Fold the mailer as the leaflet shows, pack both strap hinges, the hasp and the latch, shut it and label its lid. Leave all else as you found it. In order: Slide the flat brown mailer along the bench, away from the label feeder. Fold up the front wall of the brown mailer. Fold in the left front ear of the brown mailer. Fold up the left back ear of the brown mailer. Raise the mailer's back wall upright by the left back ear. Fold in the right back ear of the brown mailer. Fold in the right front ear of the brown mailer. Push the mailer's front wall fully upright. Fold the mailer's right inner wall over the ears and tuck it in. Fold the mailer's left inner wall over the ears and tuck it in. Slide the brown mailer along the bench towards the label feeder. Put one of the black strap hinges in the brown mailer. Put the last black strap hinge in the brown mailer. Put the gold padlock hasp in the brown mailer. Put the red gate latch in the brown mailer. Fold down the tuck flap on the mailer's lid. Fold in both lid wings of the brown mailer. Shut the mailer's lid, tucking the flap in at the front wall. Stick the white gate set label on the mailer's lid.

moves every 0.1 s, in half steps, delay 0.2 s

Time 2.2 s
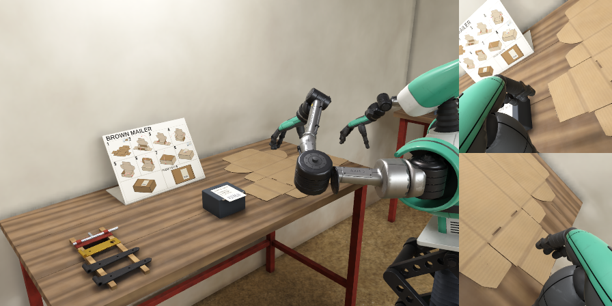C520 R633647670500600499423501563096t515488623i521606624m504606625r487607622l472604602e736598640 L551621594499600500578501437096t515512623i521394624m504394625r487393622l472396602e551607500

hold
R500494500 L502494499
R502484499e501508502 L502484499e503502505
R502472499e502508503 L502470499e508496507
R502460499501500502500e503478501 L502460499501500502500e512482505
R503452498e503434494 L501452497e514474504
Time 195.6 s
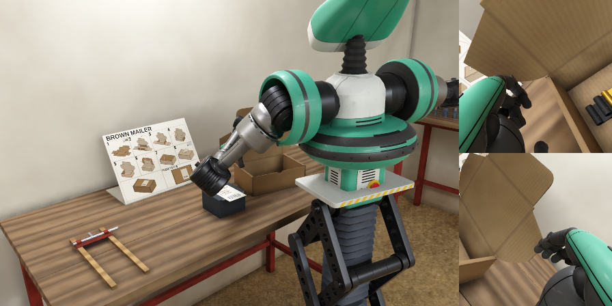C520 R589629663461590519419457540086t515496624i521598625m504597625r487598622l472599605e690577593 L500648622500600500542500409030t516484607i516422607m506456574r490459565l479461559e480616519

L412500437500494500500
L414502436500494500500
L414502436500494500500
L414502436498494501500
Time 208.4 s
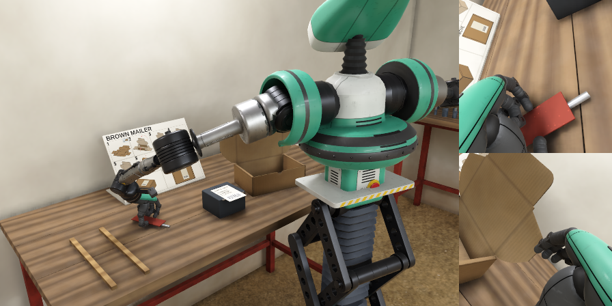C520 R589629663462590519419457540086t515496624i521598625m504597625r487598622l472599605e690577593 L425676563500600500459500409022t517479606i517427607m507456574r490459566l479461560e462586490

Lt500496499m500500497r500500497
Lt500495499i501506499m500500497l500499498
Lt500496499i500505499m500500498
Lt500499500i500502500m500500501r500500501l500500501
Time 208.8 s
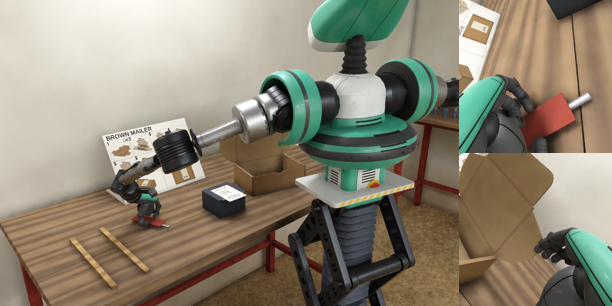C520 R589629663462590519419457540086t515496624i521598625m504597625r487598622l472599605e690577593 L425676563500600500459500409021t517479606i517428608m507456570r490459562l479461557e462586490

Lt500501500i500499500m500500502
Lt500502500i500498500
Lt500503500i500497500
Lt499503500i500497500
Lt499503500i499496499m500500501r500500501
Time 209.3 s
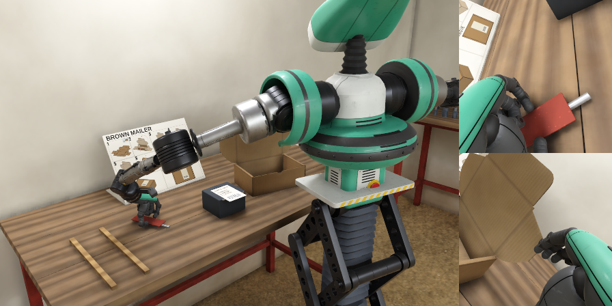C520 R589629663462590519419457540086t515496624i521598625m504597625r487598622l472599605e690577593 L425676563500600500459500409023t517480606i517427608m507456571r490459563l478460557e462586490

Lm500500502r500500502l500500501
Lm500500503
Li500499500r500500502l501500502
hold
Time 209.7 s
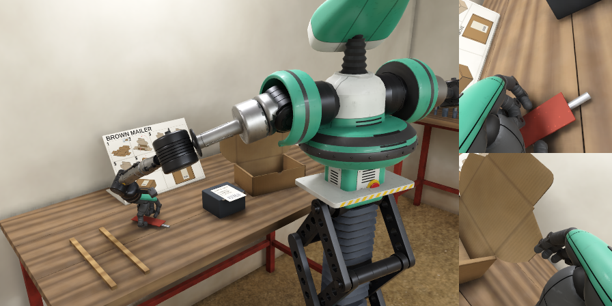C520 R589629663462590519419457540086t515496624i521598625m504597625r487598622l472599605e690577593 L425676563500600500459500409028t516483607i516423607m507456572r490459564l478461558e462586490

hold
L500500500
L500504500
L502506499
L502504499
hold
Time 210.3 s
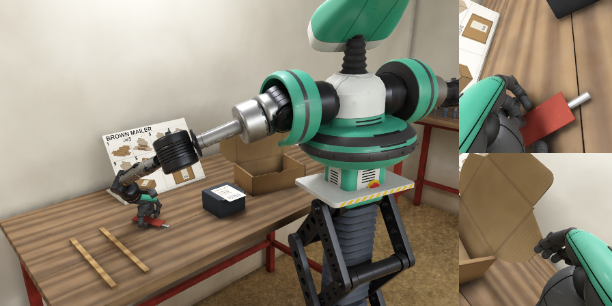C520 R589629663462590519419457540086t515496624i521598625m504597625r487598622l472599605e690577593 L425677563500600500459500409029t516483607i516422607m507456574r490459566l479461559e462586491

L500500500
hold
Lt500498500i500502501
Lt501495500i501505501
hold
Lt501496500i501505500
Lt499502500i500505500
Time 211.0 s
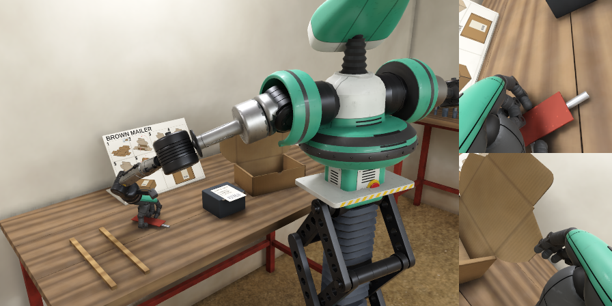C520 R589629663462590519419457540086t515496624i521598625m504597625r487598622l472599605e690577593 L425677563500600500459500409026t516482607i516424608m507456574r490459566l479461559e462586491

Lt500499499i500504498
Lt500494498i501506497m500500497r500500497l500500497
Lt501489497i501508496
Lm500500497r500500497
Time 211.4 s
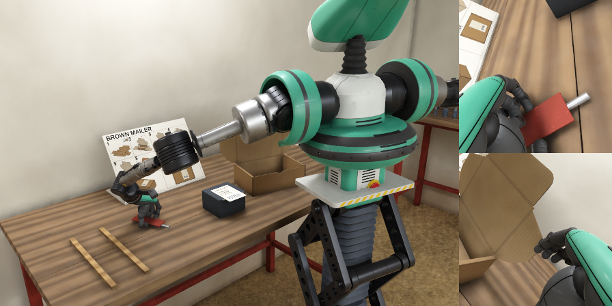C520 R589629663462590519419457540086t515496624i521598625m504597625r487598622l472599605e690577593 L425677563500600500459500409023t516481607i517429607m507456574r490459566l479461559e462586491

Lt501489497i501510497m500500497r500500497l501499498
Lm500500497l501499498
Lm500500497r500500497l501499498
Lt501490498m500500497r500500497l500500498
L500496500
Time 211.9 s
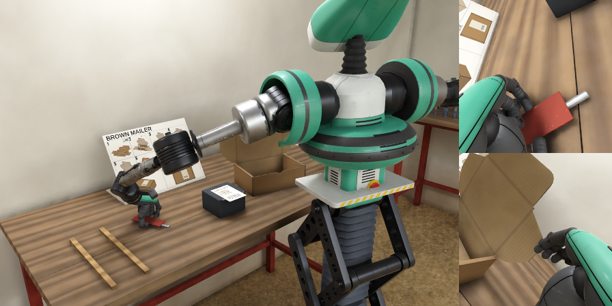C520 R589629663462590519419457540086t515496624i521598625m504597625r487598622l472599605e690577593 L425677563500600500459500409021t517478606i517429607m507456569r490459561l479460555e462587491

L500476500i502511496m500500497r500499497l500500498
L500454500
L501434502
L502422503t501489496m500499498r499499499l500499499
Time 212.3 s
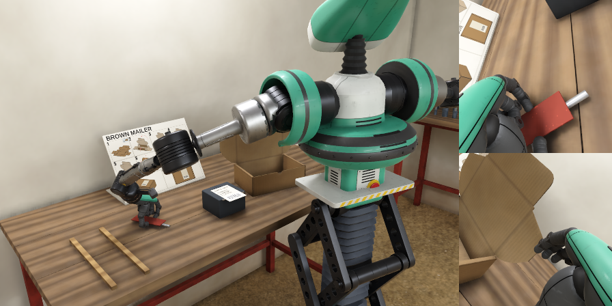C520 R589629663462590519419457540086t515496624i521598625m504597625r487598622l472599605e690577593 L425676563500600500459500409021t517478607i517429607m507456566r490459558l479460553e462585490

L509420516500494500500
L519430530500486500500t500491497i501509498m500499499r499499499
L531444551500476500500t500494498i501506499m500500501r500499501
L542456568500470500500t500496498i501504499m500501503r500500502l500501502
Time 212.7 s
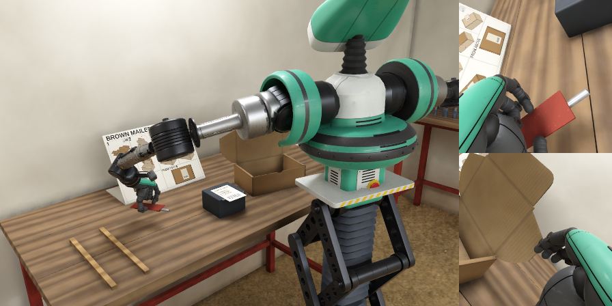C520 R589629663462590519419457540086t515496624i521598625m504597625r487598622l472599605e690577593 L425660564500600500461500408020t517478607i517430607m507455563r490458556l478459551e461575485

L549462576500466500500m500501504r500501503l501501503
L553464578500464500500
L560470574500464500500i500505498m500500503r500501502l501501502
L568478568500468500500
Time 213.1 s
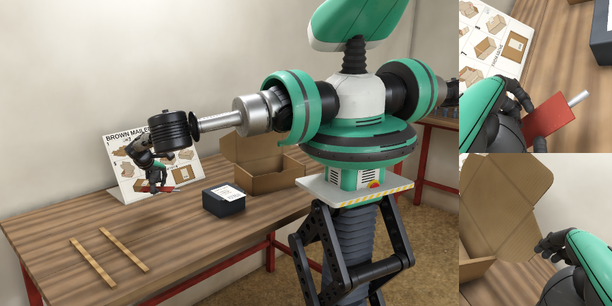C520 R589629663462590519419457540086t515496624i521598625m504597625r487598622l472599605e690577593 L434650577500600500481500402020t517478607i517429608m507456566r490458558l478459553e460571484

L578486562500472500500
L583492559500474500500
L588496556500474500500e499534535
L587496554502474499500
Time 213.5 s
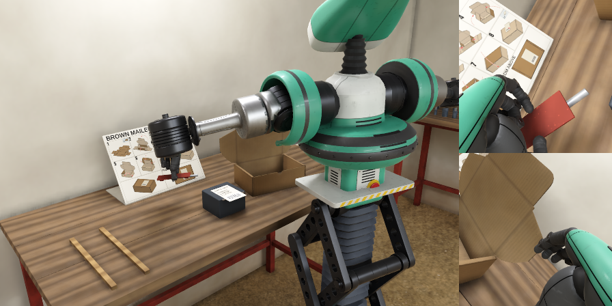C520 R589629663462590519419457540086t515496624i521598625m504597625r487598622l472599605e690577593 L448646592500600499504499400020t517478607i517429608m507456568r490459560l479460555e460575488

L588494556503476501500
L589496553500476500500
L589496553500476500500
L590496555500476500500
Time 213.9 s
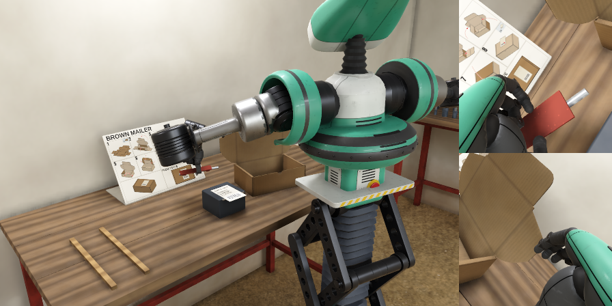C520 R589629663462590519419457540086t515496624i521598625m504597625r487598622l472599605e690576593 L468645605500600500522500402020t517478607i517429608m507456568r490459560l479460555e460584497

L592496554500480500500
L593498551500484500500
L592500550500490500500
L592502550e542532580
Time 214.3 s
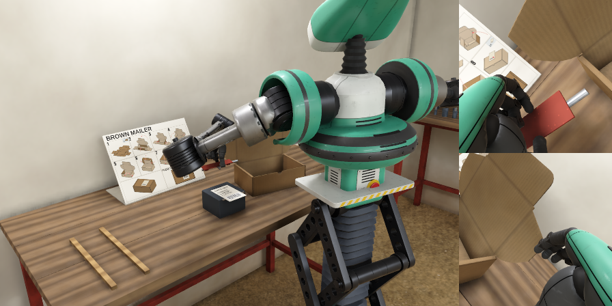C520 R589629663462590519419457540086t515496624i521598625m504597625r487598622l472599605e690576593 L487645616501600500538500407020t517478607i517429608m507456568r490459560l479460555e466598513

L594500550500498500500e546524578
L594500550e552522576
L594500549e557518574
L594504549e561514569
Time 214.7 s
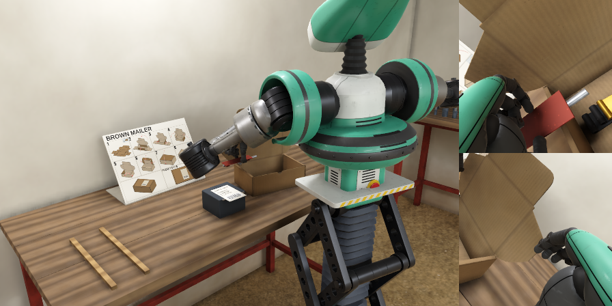C520 R589629663462590519419457540086t515496624i521598625m504597625r487598622l472599605e690577593 L508645627500600499542499409020t517478607i517429608m507456568r490459560l479460555e475606530

L594502549e565510567
L589506544e565506560
L571524536e556508542
L549544526e542510522
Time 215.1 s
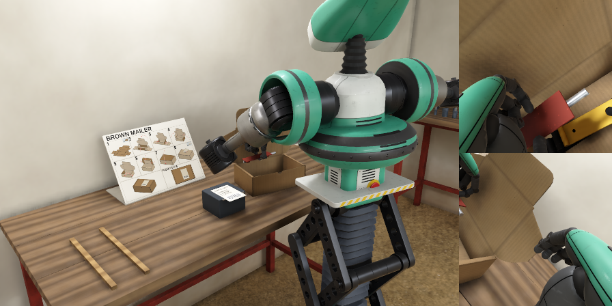C520 R589629663462590519419457540086t515496624i521598625m504597625r487598622l472599605e690576593 L528646638500600499542500409020t517478607i517429608m507456568r490459560l479460555e489609546

L525570511e529518502
L506582503e518520492
L497580499
L498568497
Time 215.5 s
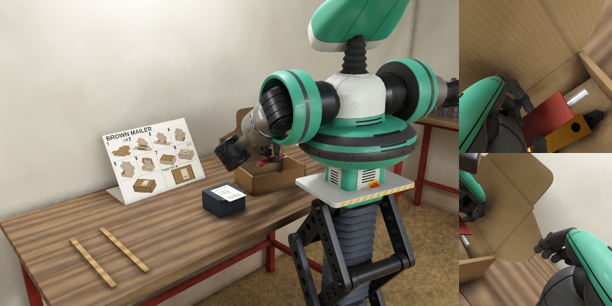C520 R589629663462590519419457540086t515496624i521598625m504597625r487598622l472599605e690577593 L539655645500600500542500409020t517478607i517429608m507456568r490459560l479460555e499611552

L498556497
L499544498
L499524498
L498518497
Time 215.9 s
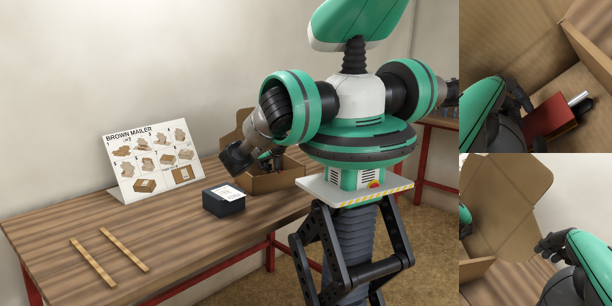C520 R589629663462590519419457540086t515496624i521598625m504597625r487598622l472599605e690577593 L539670645500600500542500409020t517478607i517429608m507456568r490459560l479460555e502615550

hold
Lt500497500r500500501
L500498500t500497500i501504499
Lt500496500
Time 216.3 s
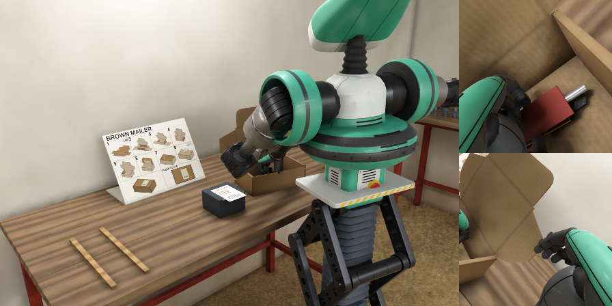C520 R589629663462590519419457540086t515496624i521598625m504597625r487598622l472599605e690577593 L540673645500600500542500409017t517476605i517432607m507456568r490459560l479460555e503616550

Lt500495500i501505499m500500499r500500499
Lt500495499i501506498l500499499
L500498500t500494499r500499499
Lm500500499r500499499
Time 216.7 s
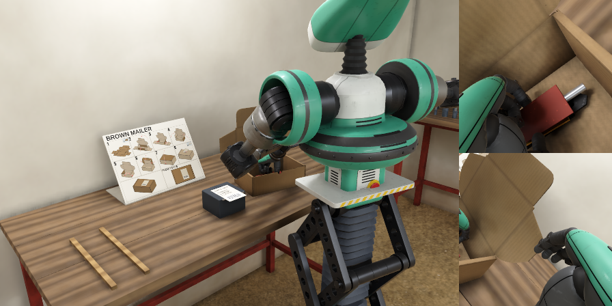C520 R589629663462590519419457540086t515496624i521598625m504597625r487598622l472599605e690577593 L540673645500600500542500409014t517474605i518434607m507456569r490459561l479460555e503616550

Lt500497500i500503499
hold
Rt500501500i500498500m500499500 Lm500501501r500501501l501500501
Rt500507500i500493500m500494500r500495500l500495502 L497504499t499500500i500501499
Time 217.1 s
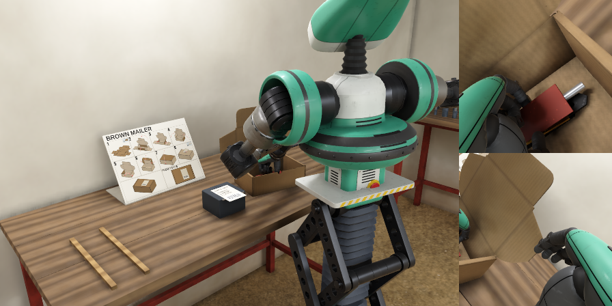C520 R589629663462590519419457540086t515496624i521598625m504597625r487598622l472599605e690577593 L540673645500600500542500409012t518473606i518435608m507455568r490458560l478459554e503615550

Rt500512500i500488500m500488500r500489500l500490504 L496506500t498506503i499494502m500500502r500500502l500500502
Rt500512500i500487500m500488500r500489500 L495508498t497511504i498486504m500500502r500500502l500500503
Rt500512500i500487500m500488500r500489500l500492502 Lt497511505i498485504m500499503r500500502
Rt500511500i500488500m500488500r500489500l500489500 Lt496513504i498488503m500500503r500500502l500500502
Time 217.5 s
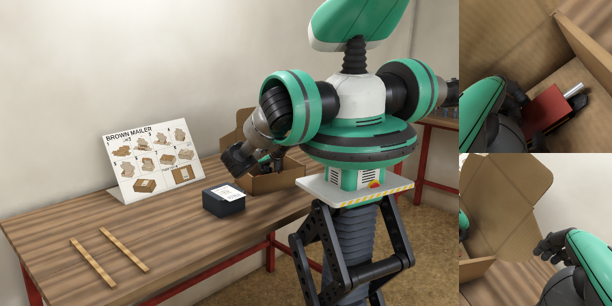C520 R589629663462590519419457540073t515503624i521590625m504591625r487593622l472593608e690577593 L540673645500600500542500409014t518474607i517433609m507456569r490459561l479460555e503615550

Rt500510500i500489500m499488500r500488500l500489500 Lt496511502i499493501m499501504r500500502
Rt500509500i500495500m499495500r500489500l500490499 Lt496508501i500498500r500500502l500501501
Rt500502500i500496500m500496500r500494500l500496500 Lt501501500
Rt500503500r500497500l500496500 Lt502497500i500501500r500501501
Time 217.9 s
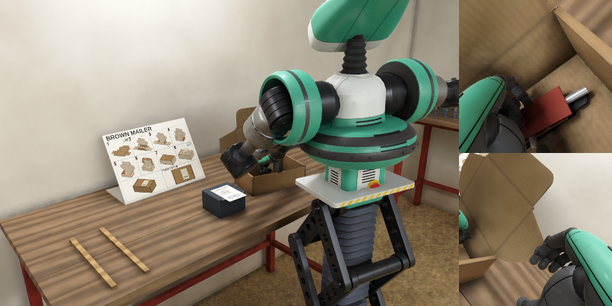C520 R589629663462590519419457540043t515517624i521574625m504575625r487578622l473579609e690577593 L539674645500600500542500409037t514489612i515418613m506456573r490459564l478460558e503616550

Rm500499500l500498500 Lr500501501l501501501
Rt501514497i500493499m500496499 Lt501498500
Rt500503500i500499500m500499500
Rt500499500i500502500
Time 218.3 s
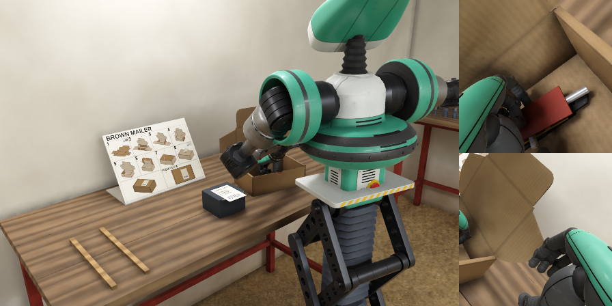C520 R589629663462590519419457540035t515521624i521571625m504572625r487572622l473574609e690577593 L539674645500600500542500409036t514489612i515418613m506457574r490460565l478461559e503616550

L500498500
L500496500
L500494500
L500480500
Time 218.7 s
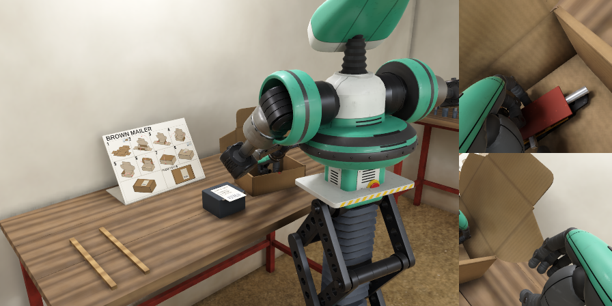C520 R589629663462590519419457540031t515524624i521570625m504570625r487572622l473573609e690577593 L539674645500600500542500409036t515488612i515418613m506457574r490460566l479461560e503616550

L500458500
L502434499
L501414497
L490410490503502501500e469478501
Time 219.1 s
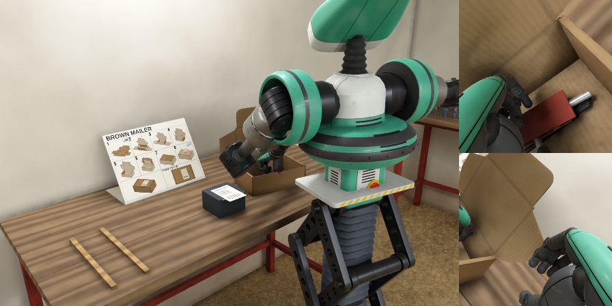C520 R589629663462590519419457540032t515523624i521571625m504570625r487572622l473573609e690577593 L539669645500600500542500409036t515488612i515418613m506457574r490460566l479461560e502615550

L476418481505506502500
L453436469509512504500
L430456457514518504500
R485484494497506504500 L420468451516520505500
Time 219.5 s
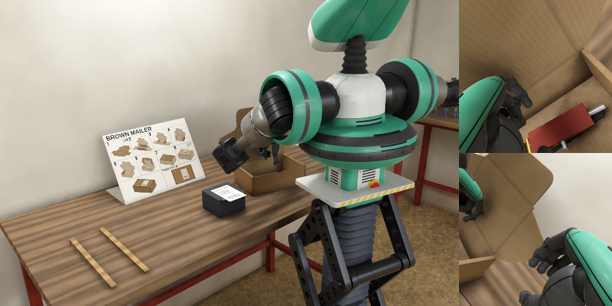C520 R589629663461590519419457540032t515523624i521571625m504570625r487572622l473573609e690576593 L537651643499600503540503409036t515488612i515418613m506457574r490460566l479461560e495611549

R464460485491516509500 L422474450516520505500e420476414
R451444482486522512500 L425476452516520505500e426468413
R444438478484524513500 L426478454518518504500e435462408
R442436478484528516500e487528510 L427478456519518505500
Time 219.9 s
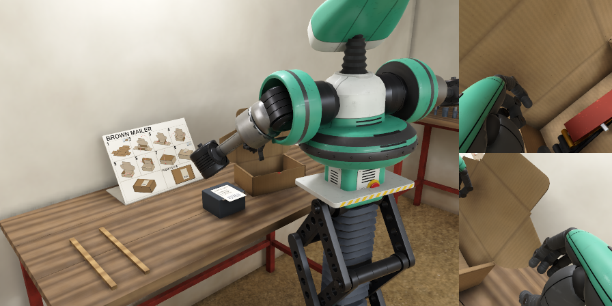C520 R585625662460590518423456546032t515523624i521571625m504570625r487572622l473573609e690576593 L521643633497599514527514405036t515488612i515418613m506457574r490460566l479461560e478608533

R440432479485530518500 L431476463524518505500
R440432479483530519500 L438480471527518503500
R436428480483530519500 L447480479531514503500
R432432485484528516500 L455484484535512501500
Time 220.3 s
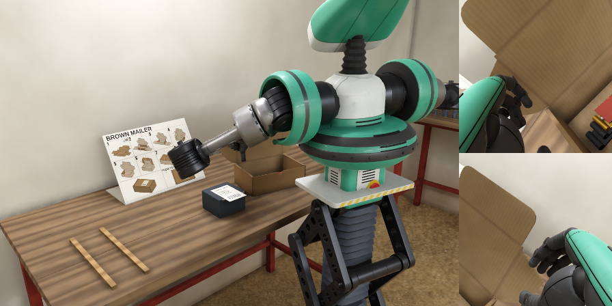C520 R573612657454587516438455564032t515523624i521571625m504570625r487572622l473573609e687581596 L506638624496596529513530405036t515488612i515418613m506457574r490460566l479461560e466599513

R427442500489522513500 L460484486537512500500
R419454515491516509500 L460486486537512500500
R413468533 L461486487537512500500
R411478541498502501500 L461490487535512501500
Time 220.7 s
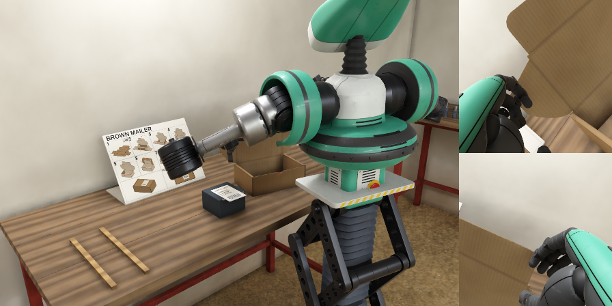C520 R558597654447583517458457580032t515523624i521571625m504570625r487572622l473573609e673592604 L496634621499585553503553415036t515488612i515418613m506457574r490460566l479461560e463593497

R439488530 L471498489522508502500
hold
hold
hold
